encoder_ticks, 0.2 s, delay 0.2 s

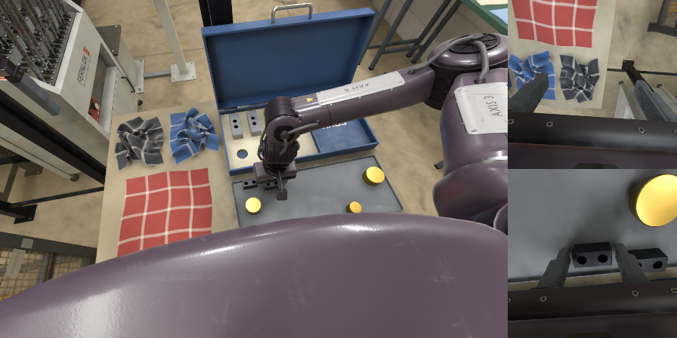R joints 84 36 -111 116 -69 -15 170, 353 -118 27, 0 0 -100, 2 100 0, 57. L joints -18 135 27 104 -79 41 127, 444 344 355, 0 0 -100, 0 100 0, 110. Torso joints 765. Base. Head -11 63. Camera 117 -11 636, 44 -9 -89, -20 -98 0
3004,2454,780,3367,1260,1876,3977,57,1842,3588,2355,3234,1148,2519,3489,110,765,0,0,2048,1918,2765

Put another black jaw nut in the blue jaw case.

3004,2453,779,3371,1258,1871,3983,18,1842,3588,2355,3234,1148,2519,3489,110,765,0,0,2048,1919,2765
